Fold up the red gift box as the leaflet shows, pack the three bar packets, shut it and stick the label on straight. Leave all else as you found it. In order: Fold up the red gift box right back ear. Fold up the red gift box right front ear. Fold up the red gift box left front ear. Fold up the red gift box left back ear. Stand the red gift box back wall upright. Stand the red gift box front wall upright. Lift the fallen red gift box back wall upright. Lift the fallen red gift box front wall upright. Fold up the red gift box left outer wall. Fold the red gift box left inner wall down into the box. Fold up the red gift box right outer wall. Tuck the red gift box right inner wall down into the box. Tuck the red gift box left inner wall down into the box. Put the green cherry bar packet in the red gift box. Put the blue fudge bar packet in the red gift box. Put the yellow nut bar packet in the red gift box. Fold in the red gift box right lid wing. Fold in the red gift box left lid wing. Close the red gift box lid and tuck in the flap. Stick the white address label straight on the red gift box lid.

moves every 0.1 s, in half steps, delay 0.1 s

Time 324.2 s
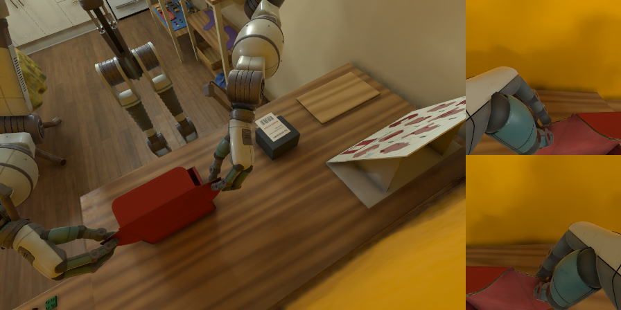C558 R411626273564569533546500411000t522547653i530565654m506565655e298623366 L476625309438570464449500586004t522454653i529428654m506433655e517590465

Lt500498499i500501499m500502499
Lt500494498i500505499m500506499
Lt501488495i500509497m500508497
Lt502486495i500509497m501508497
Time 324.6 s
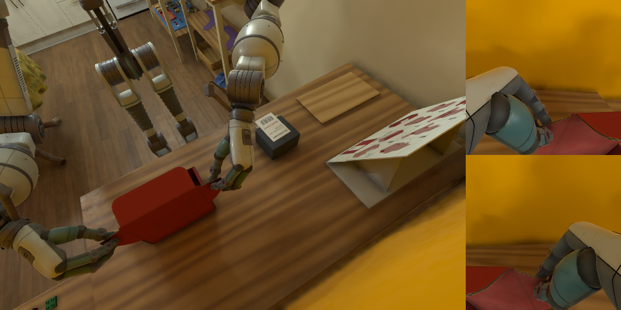C558 R411626273564569533546500411000t522547653i530565654m506565655e298623366 L476625309438570464450500586000t522452653i529430654m505433655e517590465

Lt502486495
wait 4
L500498500
hold
hold
R497500505500514500500 L495500507500486500500
R496500511500528500500 L492500512500472500500
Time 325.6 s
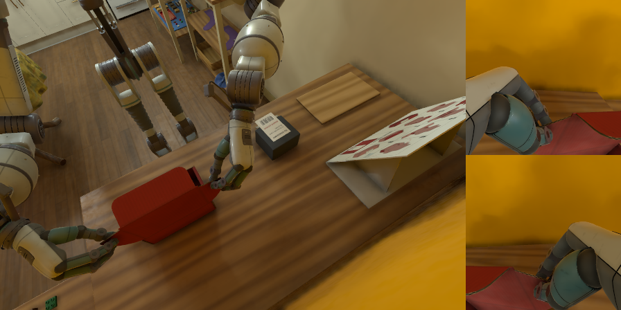C558 R411626273564569533546500411000t522547653i530565654m506565655e298623366 L476625309438570464450500586000t522451652i530432653m506434655e517590465

R494500518500536500500 L487500517500462500500
R494498520500538500500 L487498515500462500500
R496500517500538500500 L487498513500462500500e447562512
R500500518500538502500 L486498509500462500500e444558506
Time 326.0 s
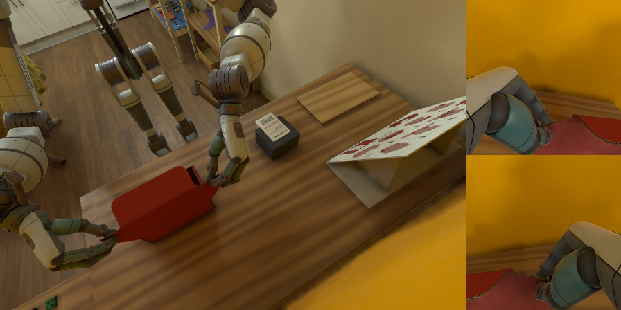C558 R410625275570569519525500403000t522547653i530565654m506566655e299628376 L474625312447570452432500574000t522451652i530433653m506433655e510601469

R500502520500538502500 L484500510500460500500e438560499
R501500524500538500500t502516494m500490495 L480500511500460502500
R502504528500538500500 L474502514500462502500i500505498m500509495
R505502532500538500500e554528568 L470500513498462500500
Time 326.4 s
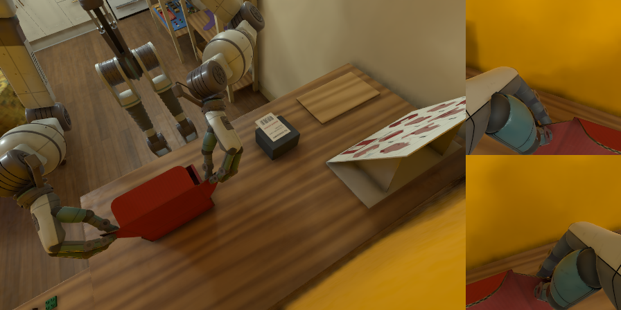C558 R410625278572569500500501400000t521547653i530565654m506566655e307635389 L473625313462570440415500553000t521451652i530433653m506432655e499612470

R512502534500534502500e535518554 L465500510500464500500
R516502535500530502500e518510537 L460500505500468500500
R520502533500524500500e510506525 L459500499500474500500
R523504530500518500500e503504514 L460502497500482500500
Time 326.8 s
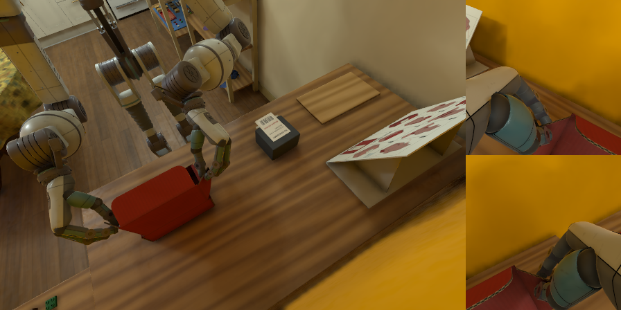C558 R410625283570569483476500403000t522548653i530567654m505564654e314639400 L468624316477570432405500532000t522451652i530431653m506434654e485622467

R519504520500510500500t501515495i500492497m501494497e501502504 L473500498500490500500i500508497m501505498
hold
hold
hold
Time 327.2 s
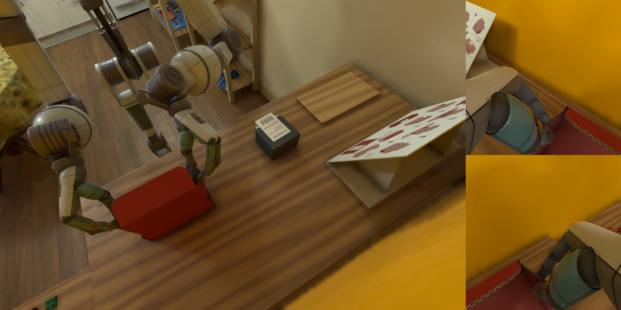C558 R412625287568569476467500406000t523548653i530569655m505562653e314640402 L463624316484570430403500523000t524452653i530429654m506436653e478626463

Rt500511496i500493498m501497499 Lt499490497i499507498m500503499
Rt500504499i500498500m500499500 Lt500497499i500502500m500501500
Rt500499500i500501500m499500500 Lt500501500i500499500m500499500
Rm500501500
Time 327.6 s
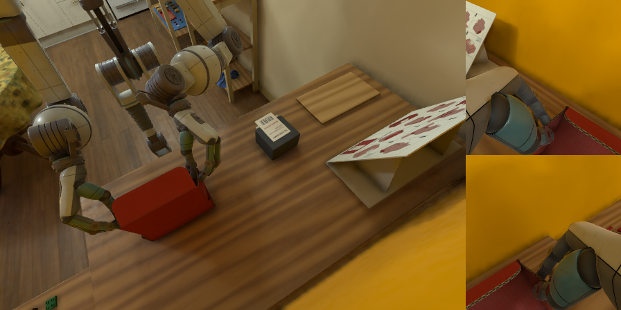C558 R413625287568569476467500406000t524547653i530571655m505563654e314640402 L463624316484570430403500523000t524452653i530428654m506436654e478626463

Ri500500499 Lm500499500
Rt500499500m500501500 Lt500501500i500499500m500499500
Rt500497500i500502500m500503500 Lt500503500i500498500m500497500
Rt499492500i500506500m500510500 Lt499508500i500493500m500489500
Rt498490500i500510500m500518501 Lt498511500i500488500m500486500
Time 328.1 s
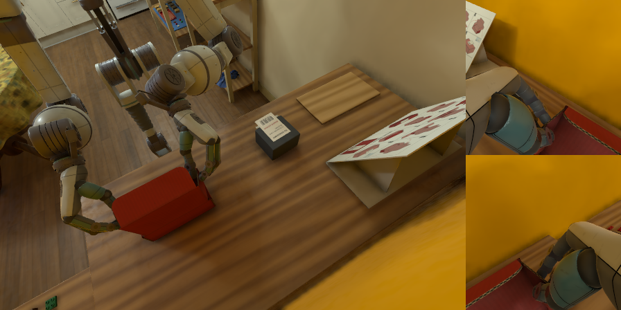C558 R413625287568569476467500405003t524545653i530573655m505565654e314640402 L463624315483570430403500523004t524454653i530426654m506433654e478626463

Rt498489500i500513499m500520500 Lt498512500i500484499m500483499
Rt499489500i500514499m501520499 Lt499512500i500484500m500482500
Rt499489500i500510500m502519498 Lt499512501m500482500
Rt500488500i500508501m501511500 Lt500510500i500494501m500486500
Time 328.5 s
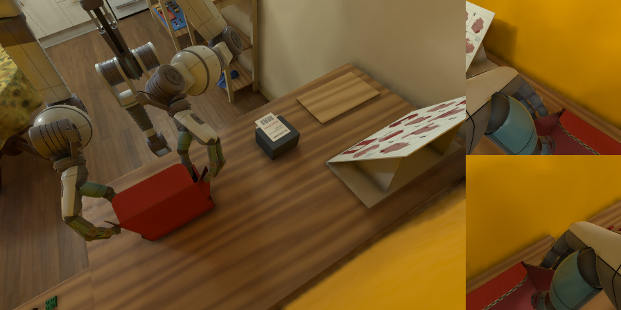C558 R413625287568569477468500405034t522532653i530587654m505588654e314640402 L463624315483570430403500524037t522468653i530408654m506413653e478626463

Rt500493500i500503500m500502501 Li500499501m500497501
Ri500501500m499496502 Li500501500m500503501
Li500503500m500505501
R496500501 L500500502i500503500
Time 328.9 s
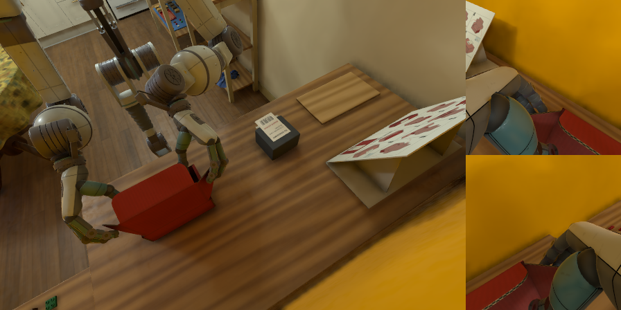C558 R413625287568569477468500405052t521522653i530594654m506596654e314640402 L463624315483570430403500524053t522477653i530404655m506403654e478626463

R484498502500498500500 L505500515500502500500
R469496501500494500500 L512500528500504500500
R459494501500492500500 L517498537500504500500
R458494503500492500500 L515494540500504500500e528486543
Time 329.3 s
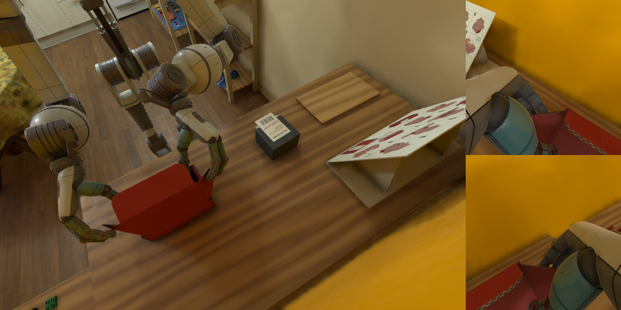C558 R411625287569569478469500405051t521522653i530594655m505594655e311639402 L464625318482570431403500525051t522477653i530406655m506406655e480626466

R458496503500494500500 L515498540500506500500
R462496502500494500500 L514498536500506500500
R474498502 L511500522
hold
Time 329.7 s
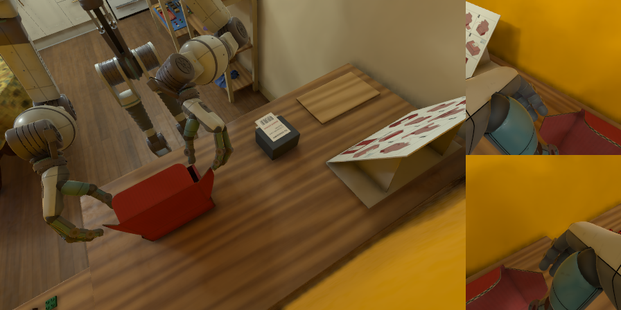C558 R402624288570569481474500403051t521522653i530594655m505594655e301637402 L467624326480570431404500528051t522477653i530406655m506406655e485623475

hold
R502502498
hold
hold
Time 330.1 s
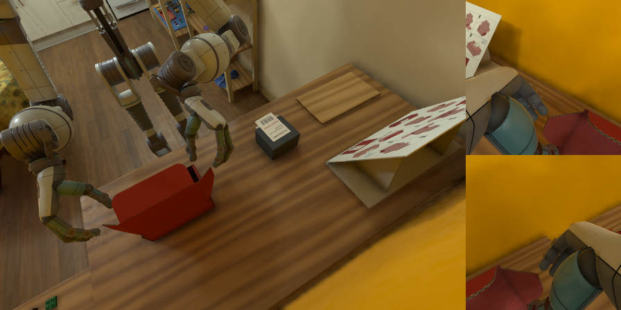C558 R401624288570569482475500403051t521522653i530594655m505594655e299637402 L467624327480570431404500529051t522477653i530406655m506406655e485623476

R504482483496482501500 L514484489499518496500
R510466463493466504500 L527468475498536492500
R511454448489456505500e420440383 L539456465497544488500e597424501
R513462450490454502500 L537462463498544490500e594418499
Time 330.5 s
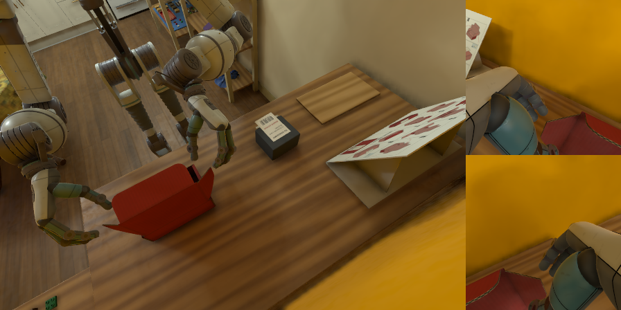C558 R402620285571570487485497401051t521522653i530594655m505594655e294633394 L469621325474570433408503539051t522477653i530407655m506406655e492618477

R512472452492454500500 L535472464496546491500
R515482456494454499500 L531482464495548495500
R517494457494454499500 L529492465495548497500
R519496455493454497500 L528494461495546497500
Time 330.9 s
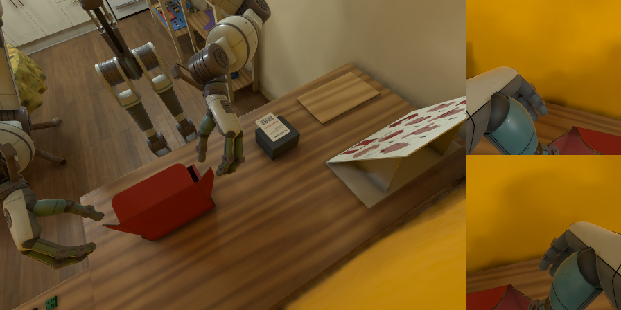C558 R405615277571571505517491402051t521522653i530594655m505594655e281620372 L475615317459571443425510565051t522477653i530407655m506406655e508603475

R519500457495454497500 L526500461495546497500
R518504463497456497500 L521504465495546497500
R516510478497460495500 L513508475494542499500
R514514491497462495500 L504512483494538499500
